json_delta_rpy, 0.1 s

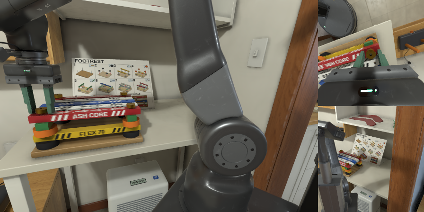R 512 177 135, 0 0 -100, 75 66 0, 38. Base. Camera 12 324 286, 54 -79 -30, -82 -58 4

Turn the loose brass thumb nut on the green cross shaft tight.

{"arm": {"rotation": {"roll": 0.0, "pitch": 0.1, "yaw": 12.0}}}
